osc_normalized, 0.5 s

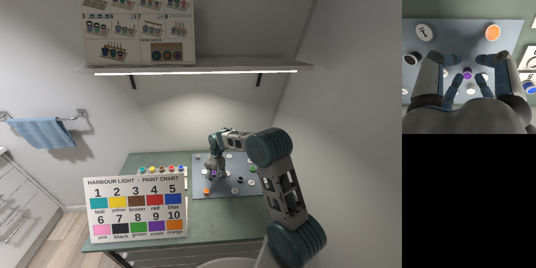R 560 74 883, 1 0 -100, 67 74 1, 47, tips 0 -33 157, 33 0 157, 0 33 158, -33 0 157. Base. Camera 27 161 1565, 81 -1 -59, -2 -100 0

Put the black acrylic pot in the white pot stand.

[0.022, -0.730, -0.019, 0.000, 0.000, 0.000, 0.40, 0.000, 0.000, 0.000, 0.000, 0.000, 0.000, 0.000, 0.000, 0.000, 0.000, 0.000, 0.000, 0.000, 0.000, 0.000]
